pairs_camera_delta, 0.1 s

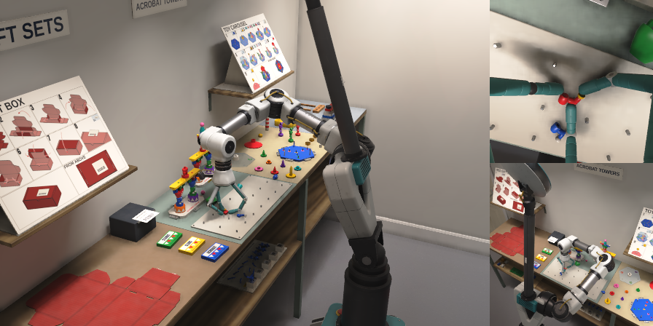R -74 206 2069, 2 93 37, 61 -30 74, 24, tips 0 -18 166, 15 9 167, -17 9 168. Camera 1002, 0 -91 -40

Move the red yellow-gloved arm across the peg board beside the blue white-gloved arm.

position x=+0 y=+0 z=+0 grip=+4 thumb thumb_x=+0 thumb_y=-1 thumb_z=+0 index index_x=+3 index_y=+2 index_z=+1 middle middle_x=+0 middle_y=+1 middle_z=+0
